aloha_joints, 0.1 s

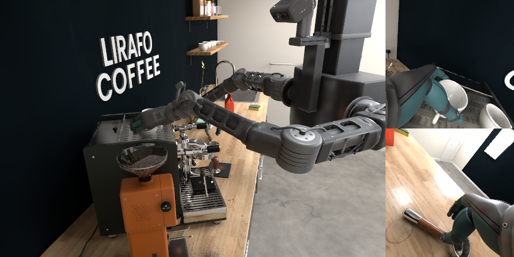R joints 84 89 -127 58 -80 89 -22, 173 -773 72, 1 1 -100, -98 22 -1, 44, tips 15 18 124, 21 76 125, 4 76 125, -12 77 122. L joints 88 10 -78 74 51 -45 105, 684 -164 440, 16 -81 -56, -98 -19 0, 82, tips 16 2 125, 21 -98 126, 4 -93 125, -12 -92 122. Torso joints 516. Base. Camera 814 801 800, -28 -88 -38, -95 32 -4
[1.535, 0.180, -1.358, 1.292, 0.889, -0.790, 1.836, 0.86, 0.016, 0.002, 0.125, 0.021, -0.098, 0.126, 0.004, -0.093, 0.125, -0.012, -0.092, 0.122, 1.472, 1.561, -2.211, 1.011, -1.388, 1.551, -0.389, 0.45, 0.015, 0.018, 0.124, 0.021, 0.076, 0.125, 0.004, 0.076, 0.125, -0.012, 0.077, 0.122, 0.516, 0.000, 0.000, 0.000]

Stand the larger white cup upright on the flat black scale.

[1.544, 0.179, -1.352, 1.289, 0.901, -0.798, 1.828, 0.69, 0.015, -0.008, 0.126, 0.021, -0.091, 0.127, 0.004, -0.087, 0.125, -0.012, -0.092, 0.122, 1.472, 1.561, -2.210, 1.011, -1.388, 1.551, -0.389, 0.45, 0.015, 0.017, 0.124, 0.021, 0.076, 0.125, 0.004, 0.076, 0.125, -0.012, 0.077, 0.122, 0.516, 0.000, 0.000, 0.000]
